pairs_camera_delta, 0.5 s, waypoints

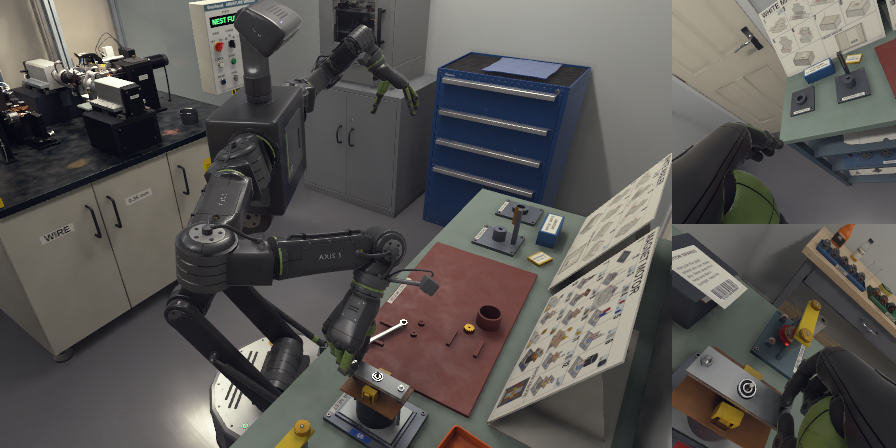R 34 255 842, 1 85 53, -59 44 -68, 0, tips 14 35 106, 19 56 108, 7 45 63, -10 42 56, -22 42 51. L 171 -338 1412, 1 85 53, -99 -7 13, 96, tips 15 12 123, 21 -106 124, 4 -106 125, -13 -107 122, -28 -104 102. Base. Camera 775, -1 -85 -53

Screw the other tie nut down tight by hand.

R: position x=+0 y=+1 z=+2 rotation rx=+0.5 ry=+6.2 rz=+4.1 thumb thumb_x=+8 thumb_y=+20 thumb_z=-13 index index_x=+4 index_y=-19 index_z=-14 middle middle_x=+0 middle_y=+0 middle_z=+0 ring ring_x=+0 ring_y=+0 ring_z=+0 little little_x=+1 little_y=+0 little_z=+0 | L: position x=+0 y=+0 z=+0 thumb thumb_x=+0 thumb_y=+0 thumb_z=+0 | base forward=+0 left=+0 turn_left=+0.0
